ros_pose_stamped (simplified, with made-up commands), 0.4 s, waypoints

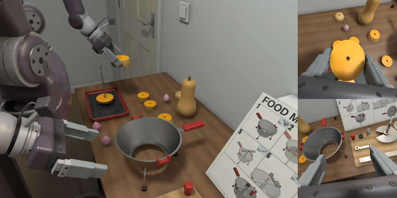R 167 -313 234, 84 -2 -55, -5 -100 -5, 94. L 375 205 216, 60 -28 -75, -42 -91 -1, 70. Base. Camera 138 -673 574, 33 78 -52, 92 -39 0
right_pose: {position: {x: 0.1667, y: -0.3133, z: 0.2336}, orientation: {x: -0.879, y: 0.035, z: -0.475, w: 0.007}}
right_gripper: {position: 0.0940}
left_pose: {position: {x: 0.3747, y: 0.2047, z: 0.2161}, orientation: {x: 0.912, y: -0.204, z: 0.347, w: 0.073}}
left_gripper: {position: 0.0696}
base: {forward: 0.0000, left: 0.0000, turn_left: 0.000}

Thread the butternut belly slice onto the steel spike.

right_pose: {position: {x: 0.1660, y: -0.3136, z: 0.2336}, orientation: {x: -0.879, y: 0.035, z: -0.475, w: 0.007}}
left_pose: {position: {x: 0.3191, y: 0.1723, z: 0.2414}, orientation: {x: 0.896, y: -0.265, z: 0.341, w: 0.101}}
left_gripper: {position: 0.0684}
base: {forward: 0.0001, left: 0.0000, turn_left: 0.000}
